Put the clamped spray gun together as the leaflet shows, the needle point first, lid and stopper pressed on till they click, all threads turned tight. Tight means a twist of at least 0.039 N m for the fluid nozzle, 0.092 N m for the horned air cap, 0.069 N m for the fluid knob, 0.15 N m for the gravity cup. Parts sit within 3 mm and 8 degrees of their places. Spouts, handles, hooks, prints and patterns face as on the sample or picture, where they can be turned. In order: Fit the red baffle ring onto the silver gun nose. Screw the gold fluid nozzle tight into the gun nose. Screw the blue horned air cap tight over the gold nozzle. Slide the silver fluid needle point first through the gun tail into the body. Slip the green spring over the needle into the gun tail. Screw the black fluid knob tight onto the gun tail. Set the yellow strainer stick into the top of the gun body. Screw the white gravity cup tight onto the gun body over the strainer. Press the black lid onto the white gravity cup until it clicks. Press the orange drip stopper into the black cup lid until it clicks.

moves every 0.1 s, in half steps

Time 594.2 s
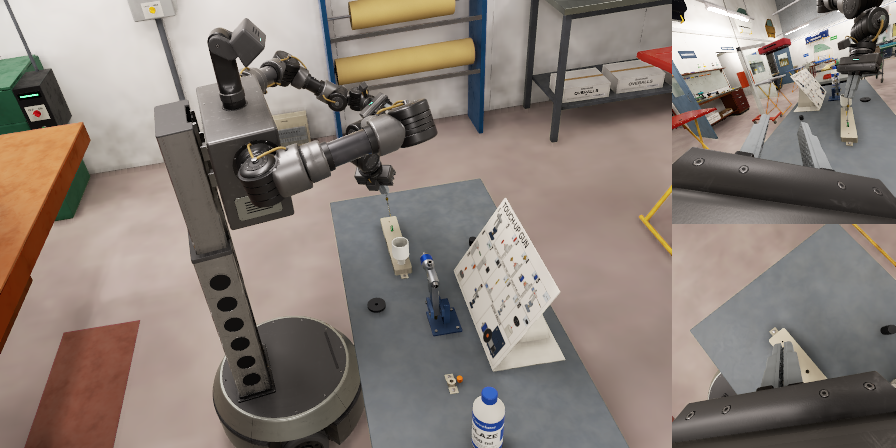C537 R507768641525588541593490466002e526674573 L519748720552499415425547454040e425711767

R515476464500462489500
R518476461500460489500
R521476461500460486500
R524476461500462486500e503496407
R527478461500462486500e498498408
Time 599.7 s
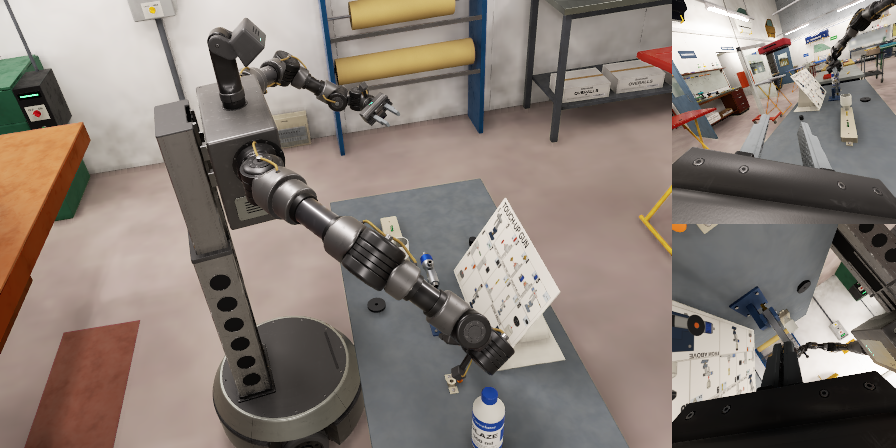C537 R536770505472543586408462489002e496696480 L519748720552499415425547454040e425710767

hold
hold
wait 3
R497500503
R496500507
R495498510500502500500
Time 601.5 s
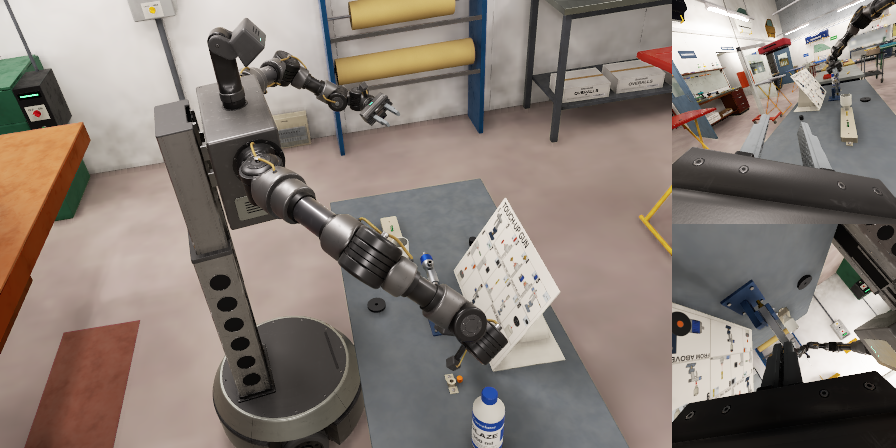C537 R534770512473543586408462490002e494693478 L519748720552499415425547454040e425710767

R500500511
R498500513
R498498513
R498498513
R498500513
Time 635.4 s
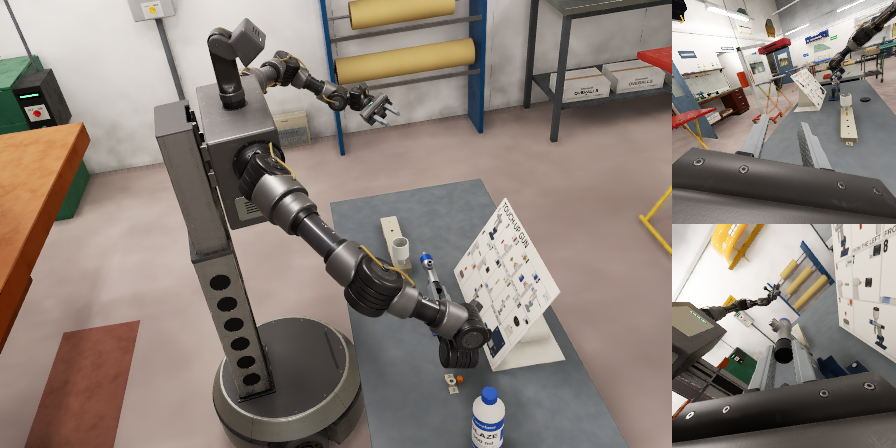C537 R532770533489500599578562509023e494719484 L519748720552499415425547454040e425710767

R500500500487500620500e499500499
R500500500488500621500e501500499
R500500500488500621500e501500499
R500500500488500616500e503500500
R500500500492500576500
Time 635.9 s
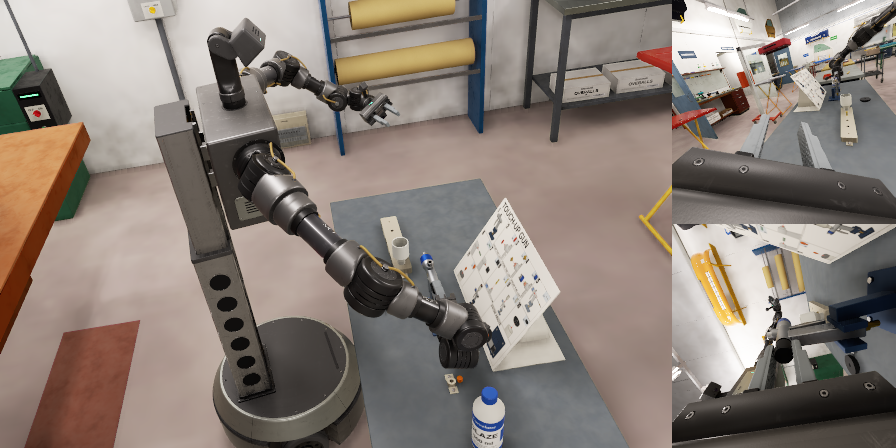C537 R532770533489500599487599499023e494719484 L519748720552499415425547454040e425710766

hold
R500500500500500506500
hold
R501500501500500500500
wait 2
R500500500500500500510
R500500500500500500509
hold
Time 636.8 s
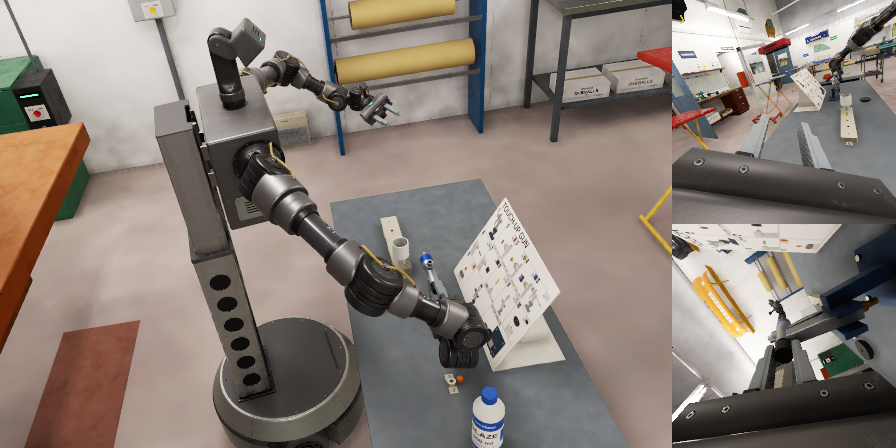C537 R532770533489500599473596497028e494719484 L519748720552499415425547454040e425710766

hold
R500500500502500476500
R500500500508500432500
R500500500512500396500
R499498499513500380500
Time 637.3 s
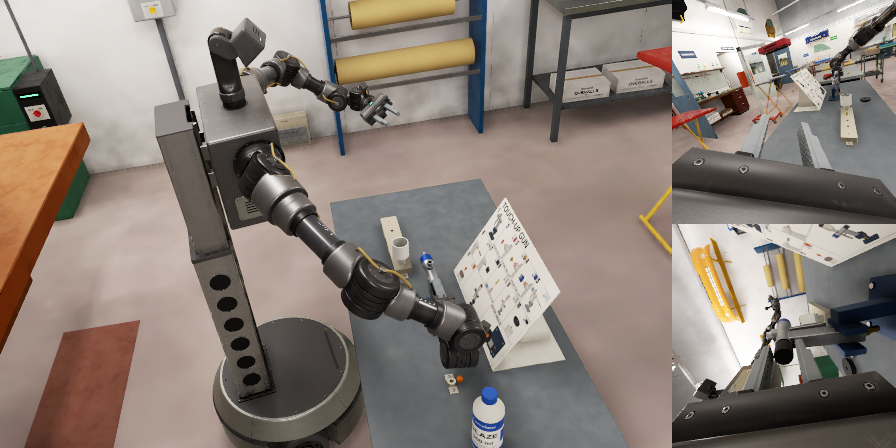C537 R532770533489500599512599501032e491719482 L519748720552499415425547454040e425710766

R500498500515500379500
R501500499513502377500
R501500499512502379500
R500500497512502379500
R499500499515500379500
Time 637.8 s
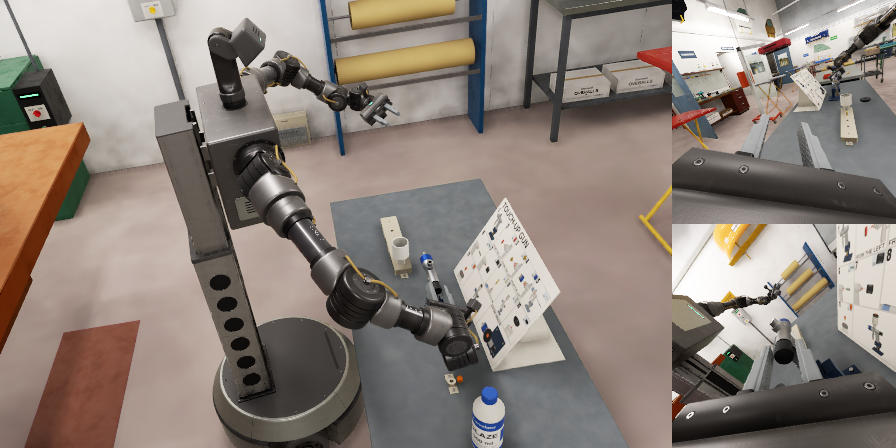C537 R532770533489500599592539510032e484719476 L519748720552499415425547454040e425710766

R500500500513500380500
R500500500513500380500
R500500500513502380500
R500500500513502380500
R500500500515502379500
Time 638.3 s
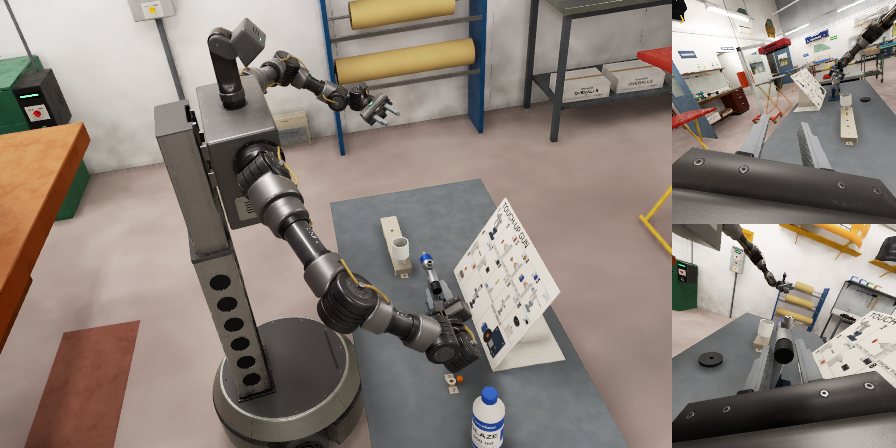C537 R532770533489500599580440509032e480719474 L519748720552499415425547454040e425710766

R500500500513500380500
R500500500513500377500
R501498499513500377500
R500500500513500380500
R500500500513500380500
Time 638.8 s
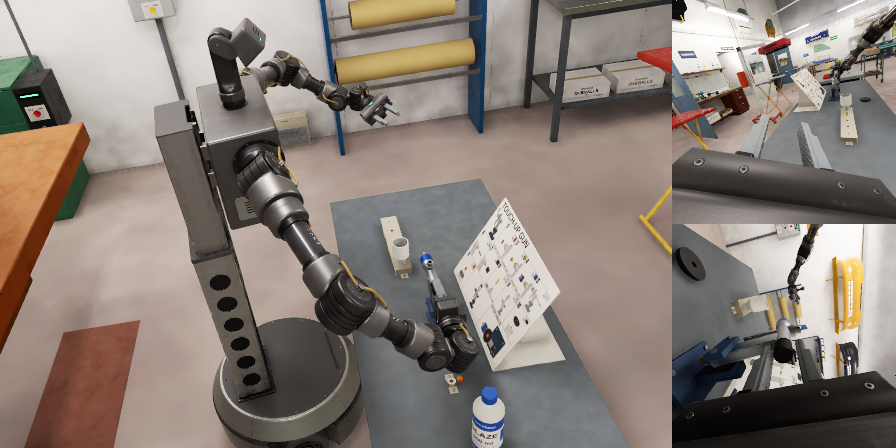C537 R532770533488500599488401499032e479721474 L519748720552499415425547454040e425710766

R500500500515500379500
R499500501515500382500
R499500501515500384500
R500500500511500410485
R500500500506500453500
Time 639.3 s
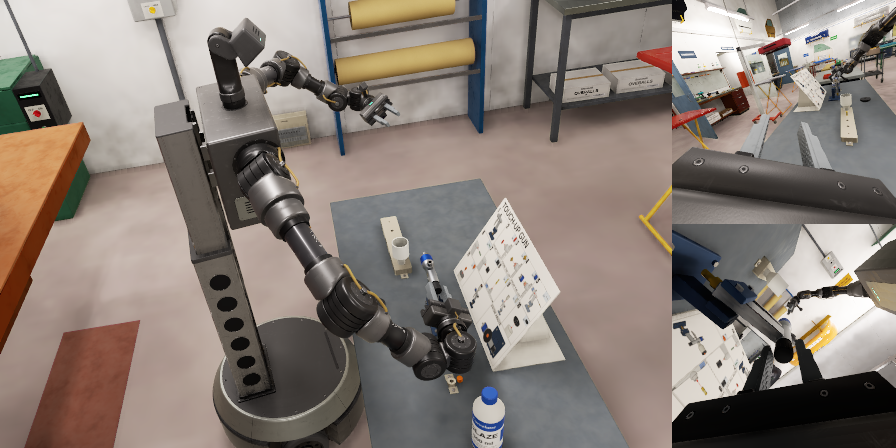C537 R532770533489500599412454490032e479725476 L519748720552499415425547454040e425710766

R499500501500500511500
R500500500494500569500
R500500500488500607500
R500500500485500621500
R500500500487500623493
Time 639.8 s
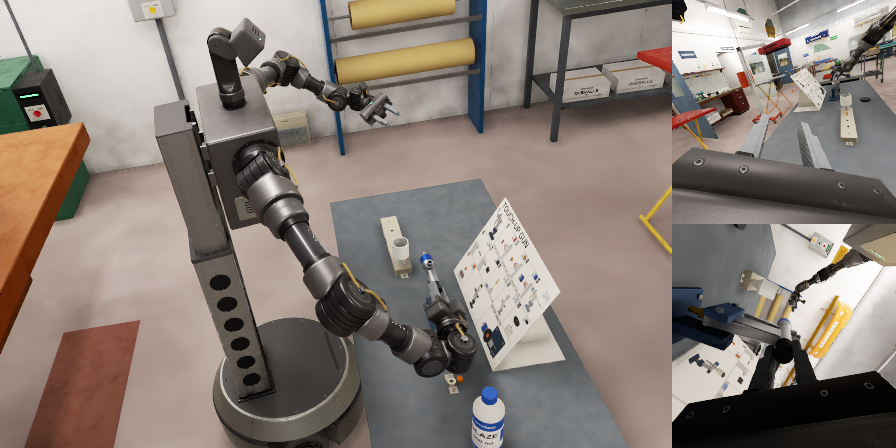C537 R532770533489500599449414494023e479722475 L519748720552499415425547454040e425710766

R500500500488500621504
R500500500485500621500
R500500500487500620500
R500500500487500620500
R500500500485500621500
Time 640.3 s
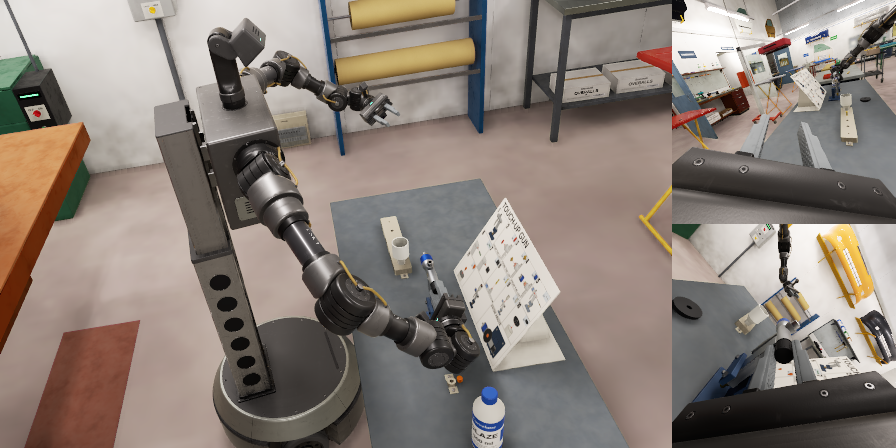C537 R532770533489500599548413505023e479720474 L519748720552499415425547454040e425710766

R500500500487500620500
R500500500487500623500
R500500500487500620500
R500500500487500620500
R501500501487500620500
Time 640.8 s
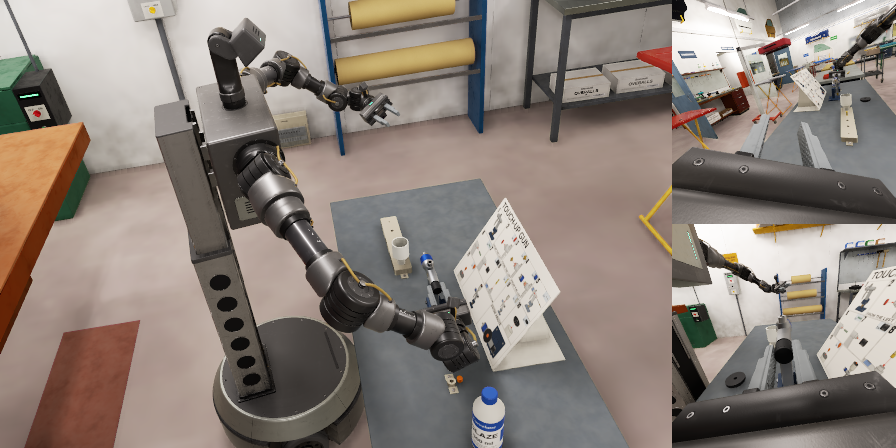C537 R532770533489500599599498511023e482719475 L519748720552499415425547454040e425710767

R500500500487500623500
R500500500487500620500
R500500500487500623500
R500500500487500623500
R500500500487500620500
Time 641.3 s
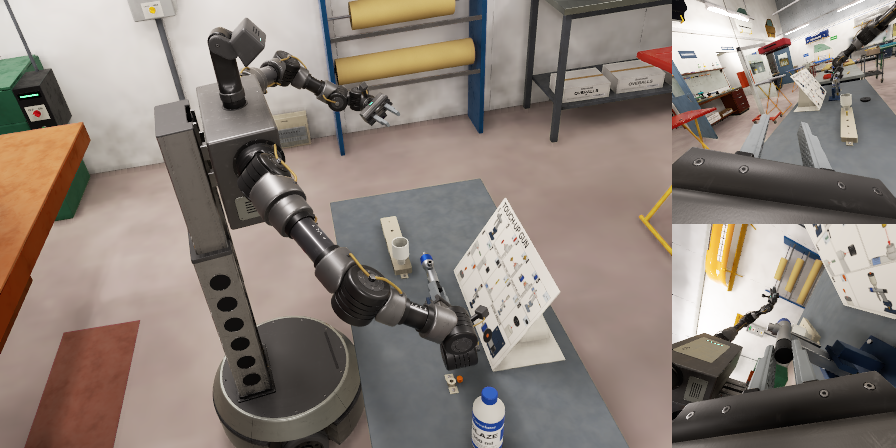C537 R532770533489500599551586506023e488720479 L519748720552499415425547454040e425710767

R500500500487500617500
R501500501488500616500
R501500501490500589500
R501500501494500547500
hold
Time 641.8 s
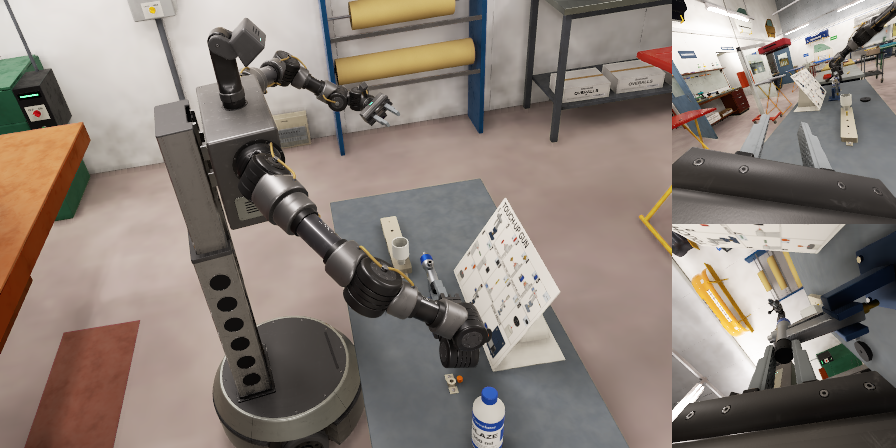C537 R532770533488500599473596497023e494719484 L519748720552499415425547454040e425710766

R500500500
hold
R500500500501502499510
R500500500500502500509
R500500500500500500500
hold
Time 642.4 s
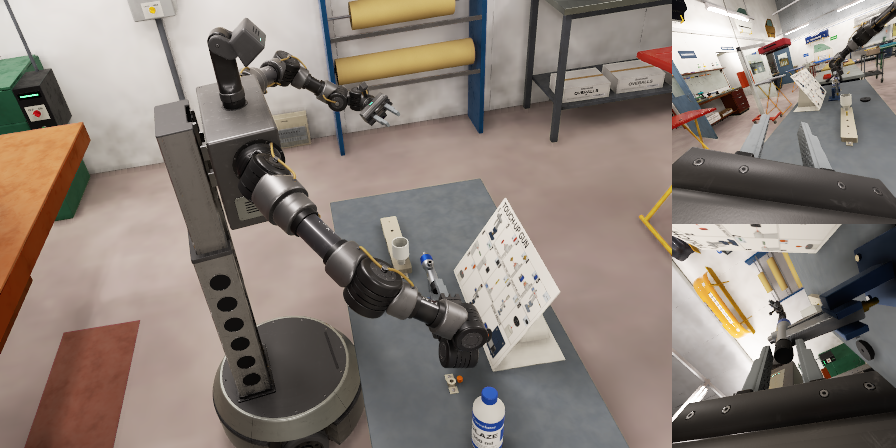C537 R532770533489500599472596497033e494719484 L519748720552499415425547454040e425710766

R500498500500500492500
R500500500506500453500
R500500500510500411500
R499500499512500384500
R499500499513500377500
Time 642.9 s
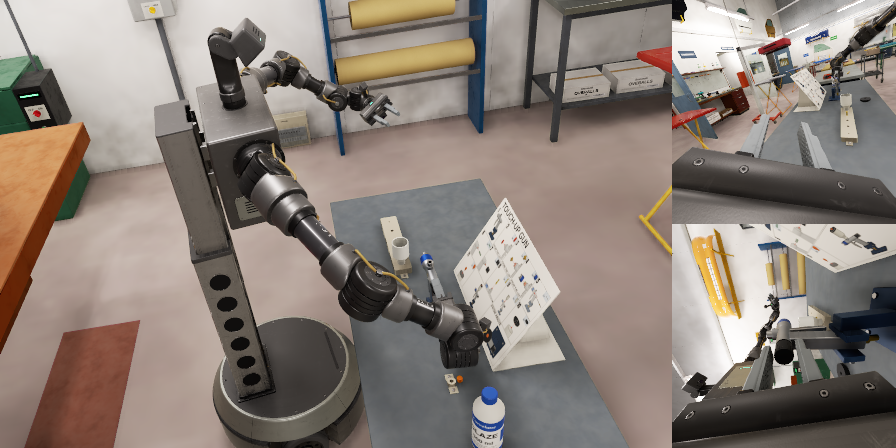C537 R532770533489500599522598502032e490720481 L519748720552499415425547454040e425710766

R500500500515500379500
R500500500513500380500
R500500500513502380500
R500498500513502380500
R500500500515502379500
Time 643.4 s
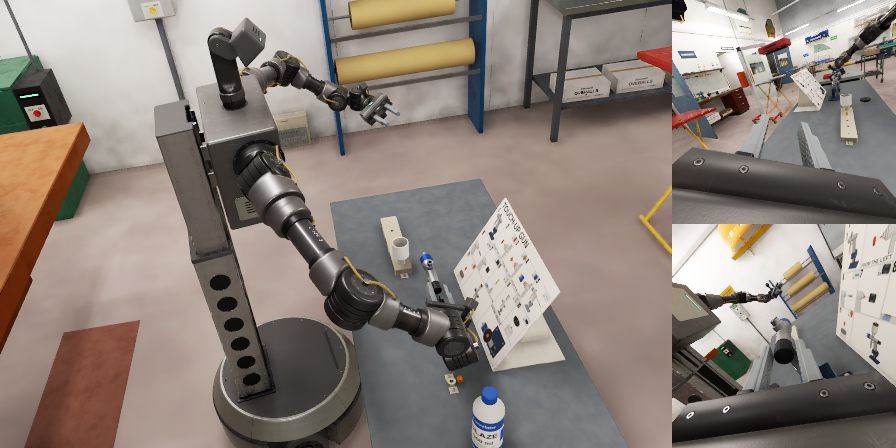C537 R532770534489500599595530511032e483720476 L519748720552499415425547454040e425710766

R501500499513500377500
R500500500513500380500
R500500500512502379500
R499500499513502380500
R500500497513500380500
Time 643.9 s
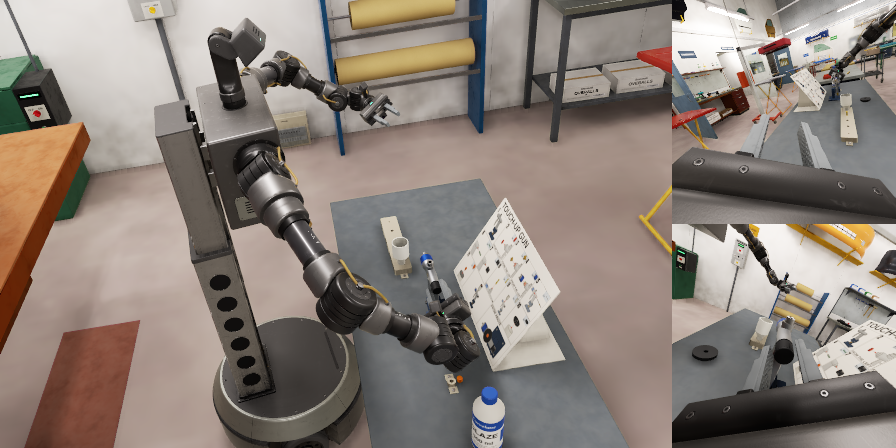C537 R532770533489500599573432508032e479719474 L519748720552499415425547454040e425710766

R500500500515500379500
R501500501515500379500
R500500500513502380500
R500500500513502380500
R500500500513500380500
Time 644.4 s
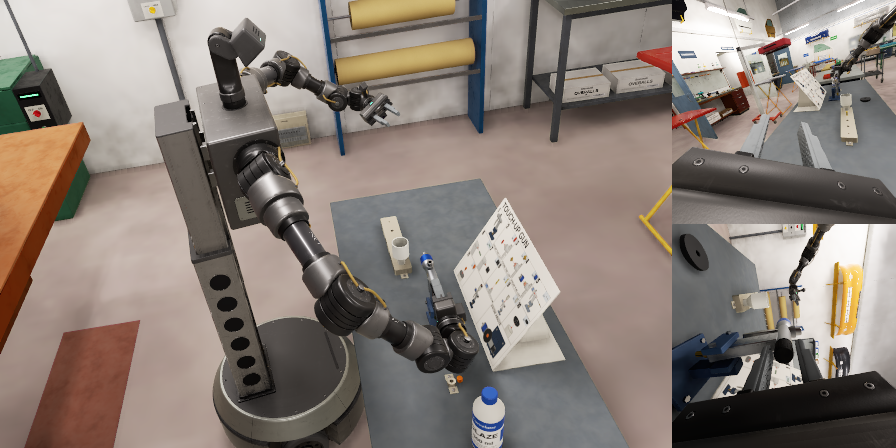C537 R532770533489500599478402498032e479721474 L519748720552499415425547454040e425710766

R500500500515500379500
R500498500515500382500
R499500501512500393485
R499500501508500432500
R499500501503500480500
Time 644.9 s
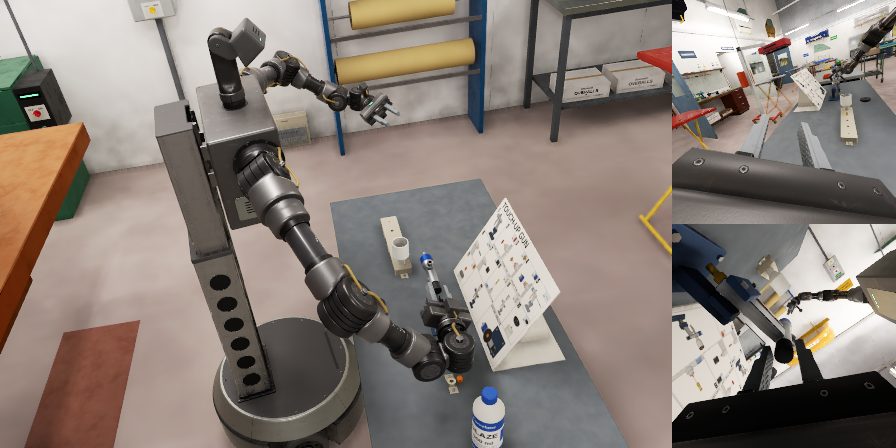C537 R532770533489500599410458490027e480725476 L519748720552499415425547454040e425710766

R500500500496500542500
R500500500490500592500
R500500500487500617500
R500500500487500623493
R500500500487500623504
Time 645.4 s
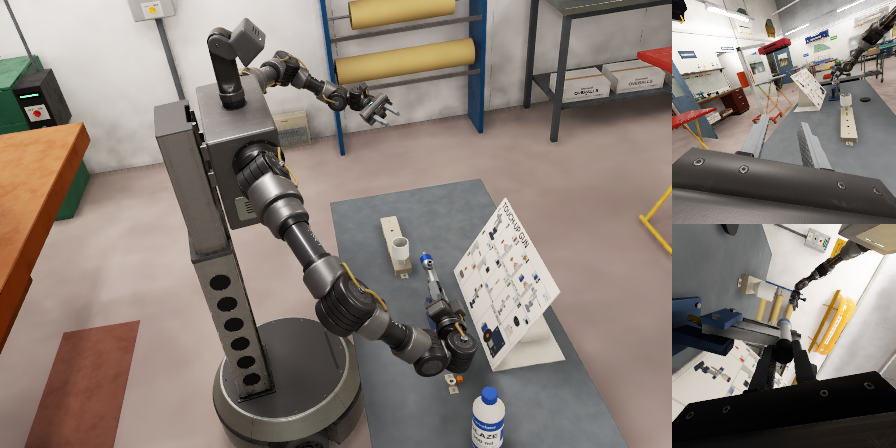C537 R532770533489500599457410495023e479722475 L519748720552499415425547454040e425710766

R500500500487500623500
R500500500487500623500
R500500500487500620500
R500500500487500620500
R500500500487500620500
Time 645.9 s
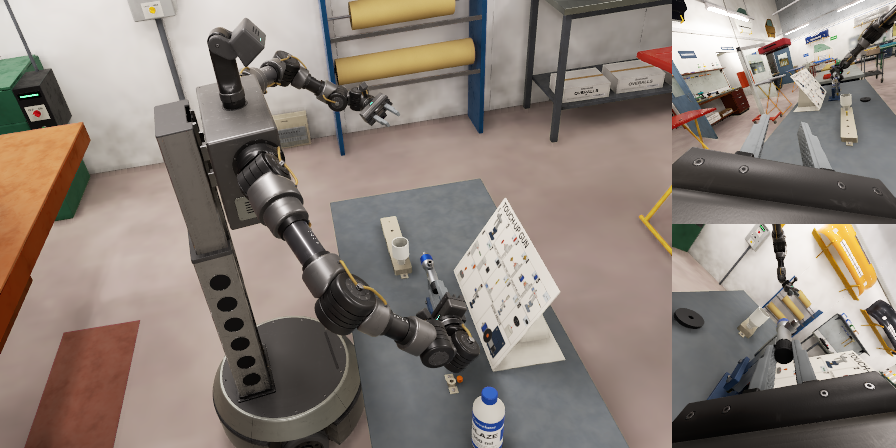C537 R532770533489500599557418507023e479719474 L519748720552499415425547454040e425710766

R500500500487500620500
R500500500487500620500
R500500500487500623500
R500500500487500623500
R500500500487500620500
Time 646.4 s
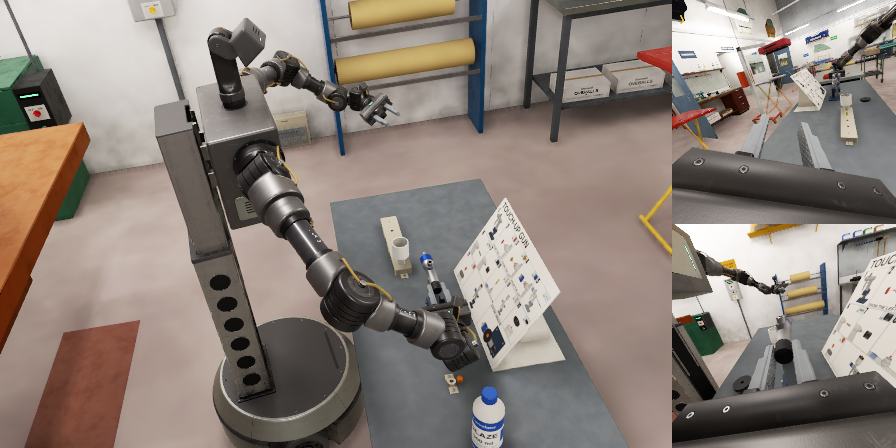C537 R532770533489500599599508511023e482719475 L519748720552499415425547454040e425710767

R500500500487500620500
R500500500487500623500
R500500500487500623500
R500500500487500620500
R500500500487500620500
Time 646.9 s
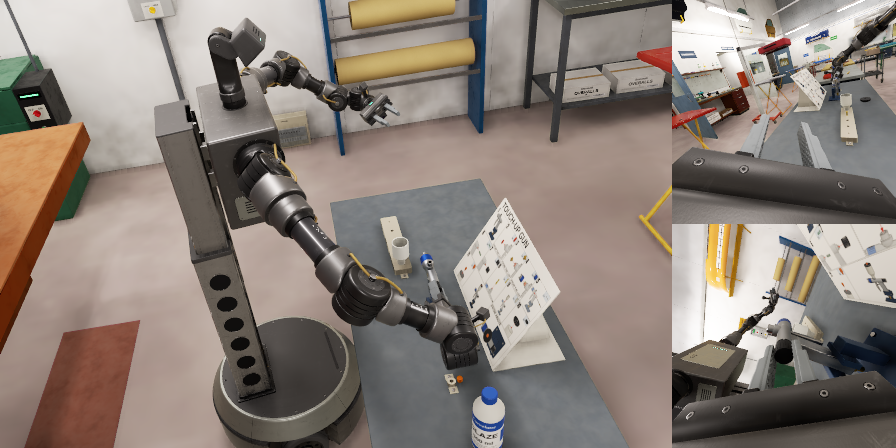C537 R532770534489500599542590505023e488720479 L519748720552499415425547454040e425710767

R500500500487500617500
R500500500488500607500
R500500500491500569500
R500500500496500528500
hold
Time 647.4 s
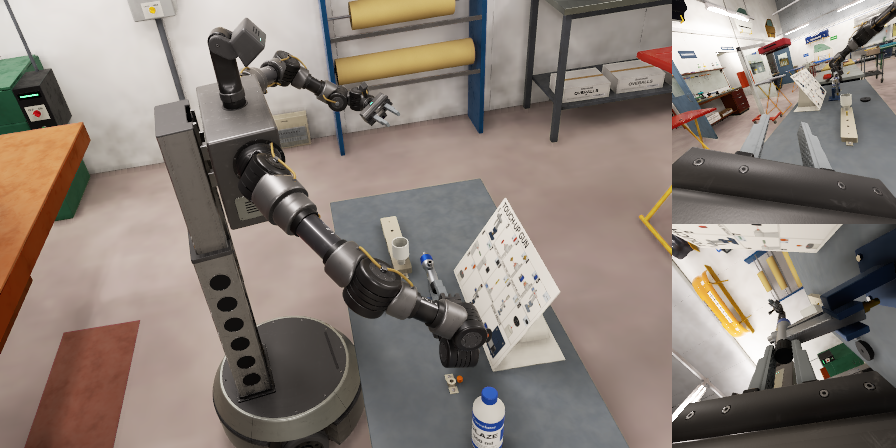C537 R532770534489500599472596497023e493719483 L519748720552499415425547454040e425710766

hold
R500500500500500500510
R500500500500500500509
hold
hold
R500500500500500492500
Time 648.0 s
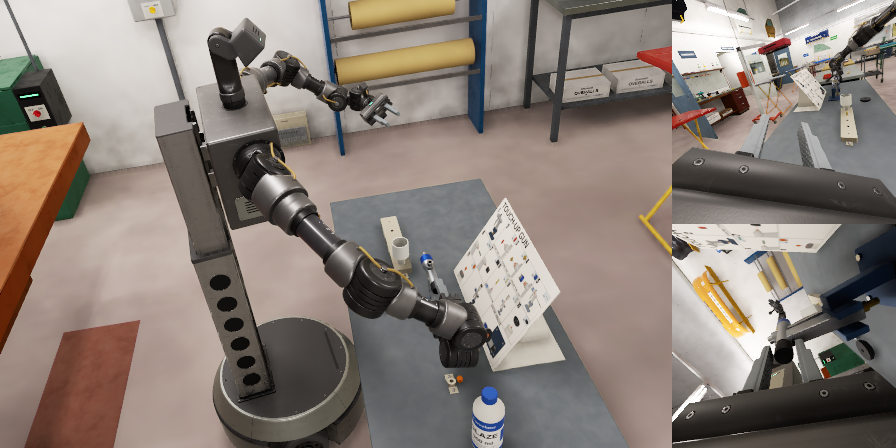C537 R532770534489500599472596497032e493719484 L519748720552499415425547454040e425710766

R500500500506500453500
R500500500510500411500
R499500499513500383500
R499498499515502379500
R499498499513502380500
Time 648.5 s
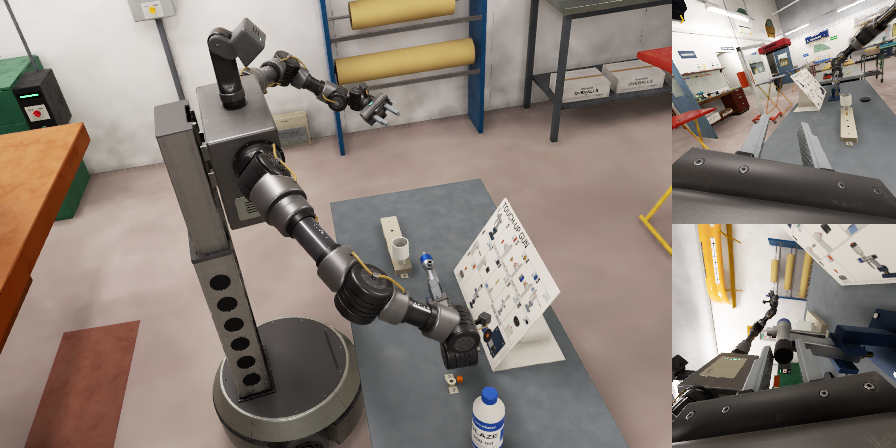C537 R532770534489499599542591505032e488720479 L519748720552499415425547454040e425710766

R500500500513502380500
R501500499512500379500
R500500500512500379500
R500500500513500377500
R500500500515502379500
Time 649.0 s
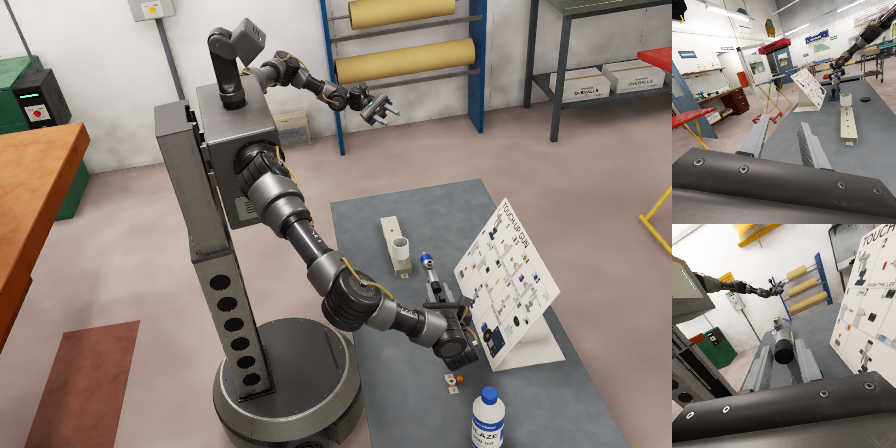C537 R532770534488500599599509512032e482719475 L519748720552499415425547454040e425710766

R500500500515502379500
R500500500513502380500
R500500500513500380500
R500500500512500379500
R501500499513500380500
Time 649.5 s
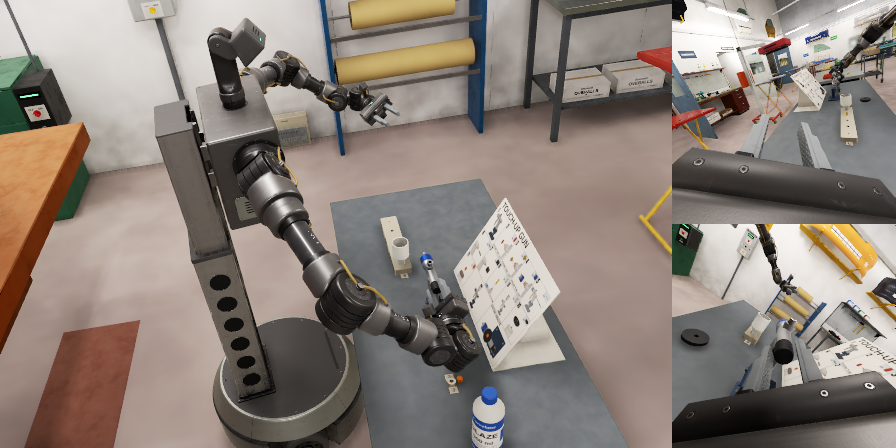C537 R532770534489500599557418507032e479719474 L519748720552499415425547454040e425710766

R501500499513502380500
R500500500513500380500
R499500501515500379500
R500500500515500379500
R500500500515500382500
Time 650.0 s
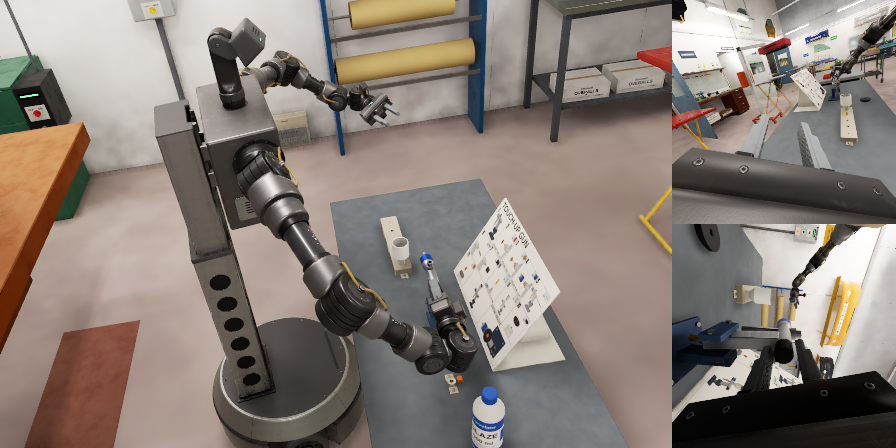C537 R532770534489500599458409495032e479722475 L519748720552499415425547454040e425710766

R500500500513500383500
R499500501512500393485
R499500501508500429500
hold
hold
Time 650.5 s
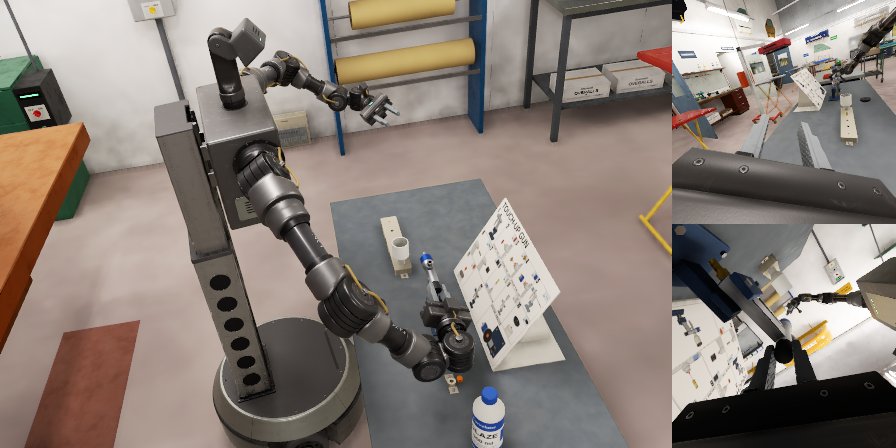C537 R532770533489500599409460490023e480726477 L519748720552499415425547454040e425710766

R500500500501500501500
R500500500501500501493
R500500500501500501504
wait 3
R500500500500500500500
hold
hold
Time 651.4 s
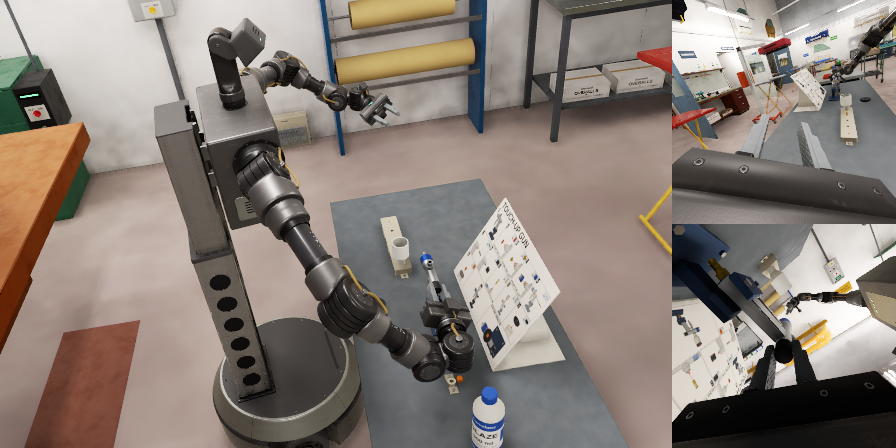C537 R532770533489500599409459490023e480726477 L519748720552499415425547454040e425710766

R501500501494500544500
R501500501490500589500
R500500503488500613500
R500500500488500616500
R500500500488500616500
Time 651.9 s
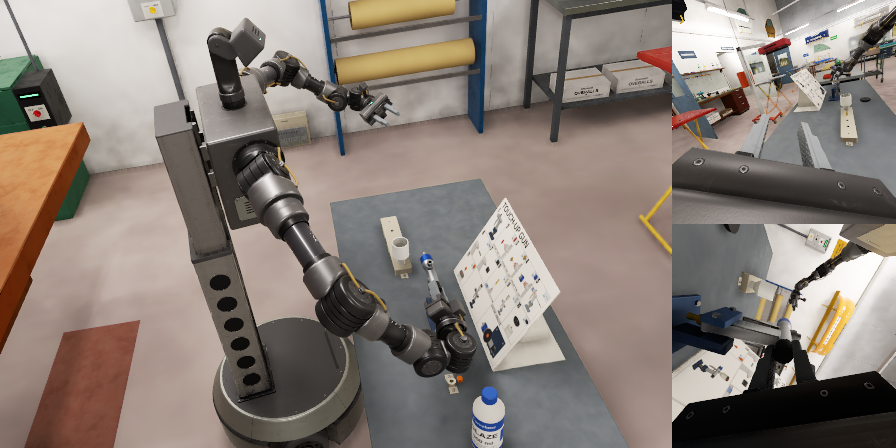C537 R532770533489500599455411495023e479722475 L519748719552499415425547454040e425710766

R500500500488500616500
R501500501487500614500
R500500503487500614500
R500500503487500614500
R500500503488500616500
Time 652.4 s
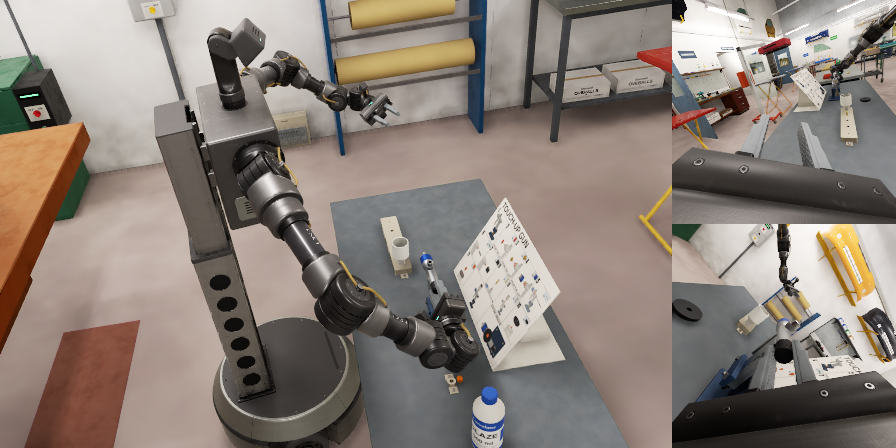C537 R532770534489500599550413506023e479720474 L519748719552499415425547454040e425710766

R501500501488500616500
R501500501488500616500
R501500501487500614500
R500500503487500614500
R500500503487500614500
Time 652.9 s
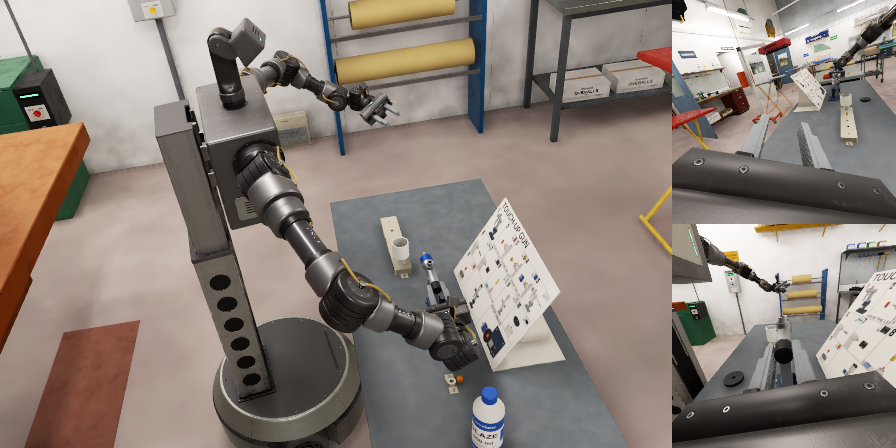C537 R532770534489500599599495511023e481719475 L519748720552499415425547454040e425710767

R500500503488500613500
R500500503488500616500
R500500503487500611500
R500500503490500595500
R500500503492500576500
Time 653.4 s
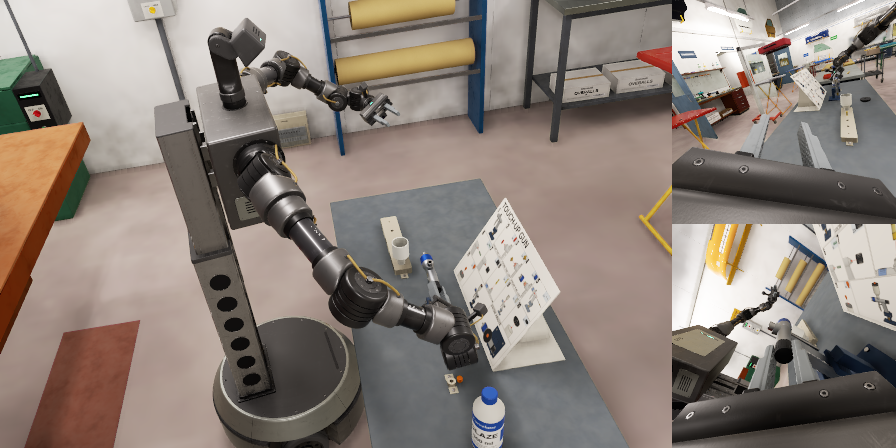C537 R532770534489500599562578507023e486720478 L519748720552499415425547454040e425710767

R501500501493500562500
R501500501493500556500
R501500501494500555500
R501500501494502555500
R501500501494502555500
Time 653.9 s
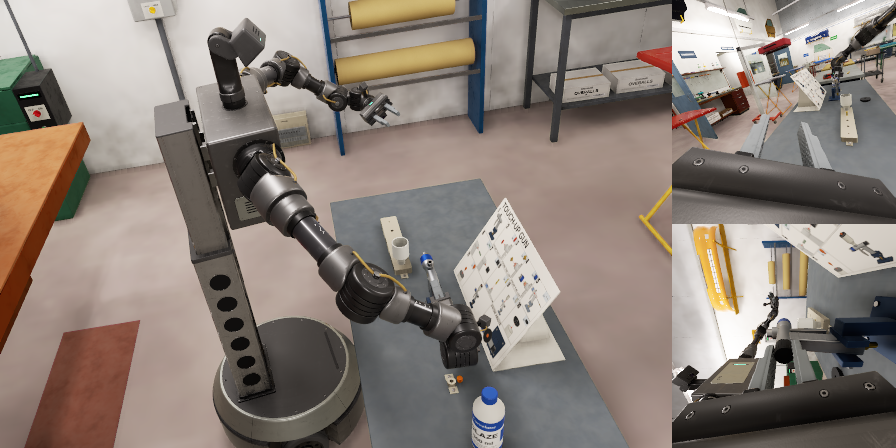C537 R532770534489500599516599502023e490720481 L519748720552499415425547454040e425710766

R501500501494500555500
R500500500494500555500
R500500500494500552500
R499500501496500534500
hold
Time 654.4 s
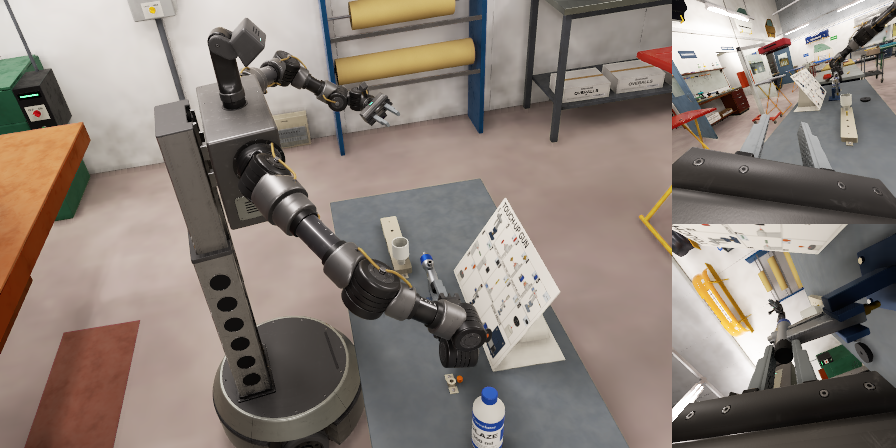C537 R532770534489500599474597497023e493720483 L519748720552499415425547454040e425710767

R499500501500500503500
hold
hold
R500500500500500500510
R500500500500500500509
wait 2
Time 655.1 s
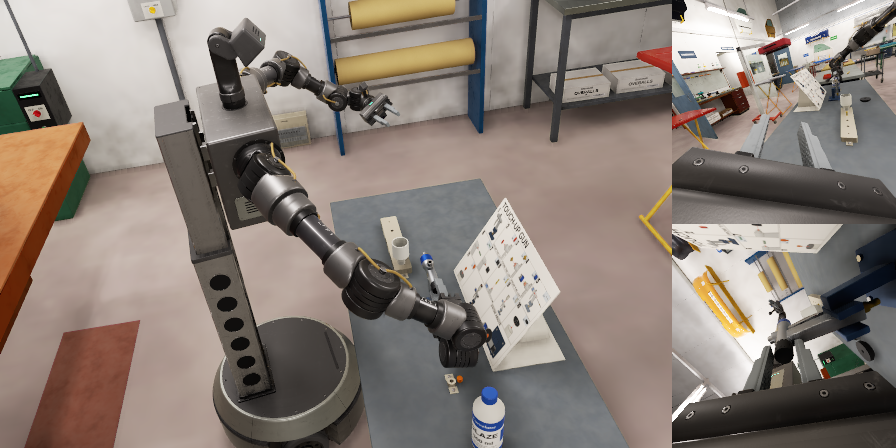C537 R532770534489500599473596497032e493720483 L519748720552499415425547454040e425710766

hold
hold
R500500492
R502500476
R507498463
R511494459499500499500
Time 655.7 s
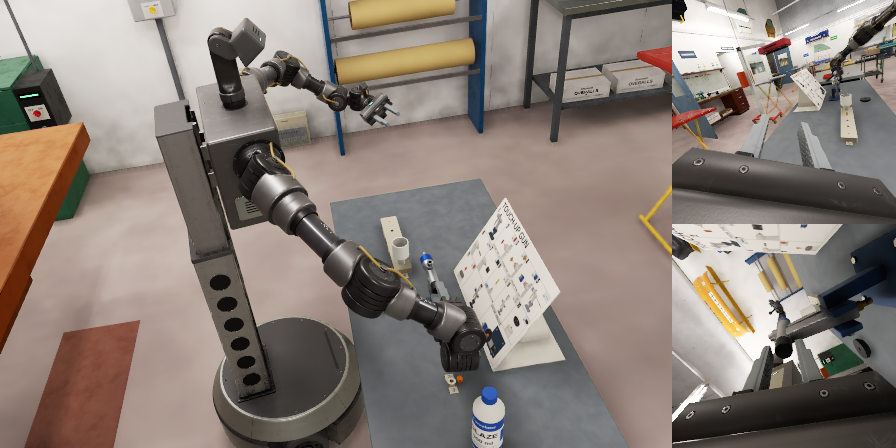C537 R532770530489500599473596497032e493718483 L519748720552499415425547454040e425710766

R519490465495500494500
R530484474488500487500
R540478487482500481503
R545476496478498477500
R547476503475496474500
